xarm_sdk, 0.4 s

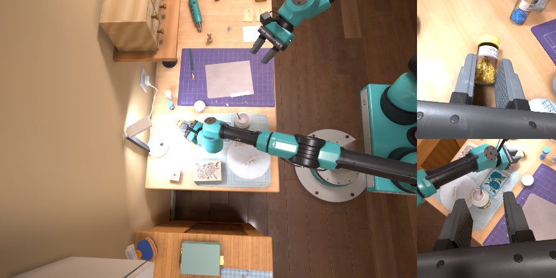R 678 -132 418, 54 57 -62, 72 -69 -1, 40. L 975 10 27, 78 -44 -44, -49 -87 1, 25. Camera 755 340 1118, 9 -25 -97, -99 -9 -7
right.set_servo_cartesian([678.2, -132.3, 417.8, -179.4, -51.7, 46.0])
right.set_gripper_position(363)
left.set_servo_cartesian([975.0, 10.3, 27.3, 179.4, -63.6, -28.8])
left.set_gripper_position(230)

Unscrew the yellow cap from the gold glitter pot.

left.set_servo_cartesian([971.8, 12.6, 50.8, 179.4, -63.6, -28.8])
left.set_gripper_position(3)
